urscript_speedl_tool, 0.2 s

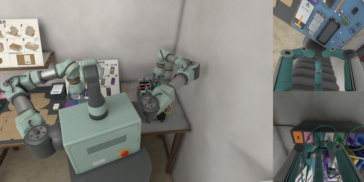R 171 834 1059, -6 100 0, -37 -2 -93, 0, tips 0 -5 145, 8 6 146, -6 5 145. L -318 735 745, 1 100 0, 32 0 95, 22, tips 0 19 132, 16 -10 132, -16 -9 132. Base. Camera 1002, 1 66 75, 100 -2 0

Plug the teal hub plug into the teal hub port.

speedl(in_tool([-0.008, -0.001, -0.019, 0.00, 0.00, 0.00]), a=5) # right
rq_move(255) # right
set_thumb([0.000, -0.041, 0.010]) # right
set_index([0.037, 0.023, 0.018]) # right
set_middle([-0.043, 0.025, 0.022]) # right
speedl(in_tool([-0.093, 0.128, 0.119, 0.10, -0.22, 0.24]), a=5) # left
rq_move(222) # left
set_thumb([0.000, 0.000, 0.000]) # left
set_index([0.000, 0.000, 0.000]) # left
set_middle([0.000, 0.000, 0.000]) # left
set_base([0.000, 0.000, 0.00])
